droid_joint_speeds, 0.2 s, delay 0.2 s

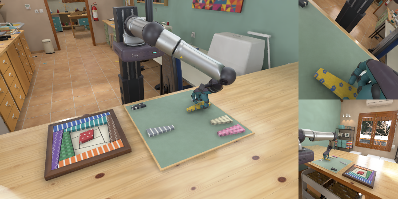R joints 5 88 57 57 -45 93 -143, 516 172 22, -1 0 -100, -100 -8 1, 16, tips 17 25 107, 17 67 108, 6 45 63, -10 42 56, -22 42 51. Torso joints 873. Base. Camera 1135 -361 536, -79 33 -51, 40 92 -3

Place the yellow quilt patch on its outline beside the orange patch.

[0.82, -0.12, 0.02, 0.36, 0.29, -0.45, 0.68, 1.00, 0.000, 0.000, 0.000, 0.000, 0.000, 0.000, 0.000, 0.000, 0.000, 0.000, 0.000, 0.000, 0.000, 0.000, 0.000, 0.002, 0.000, 0.000, 0.00]
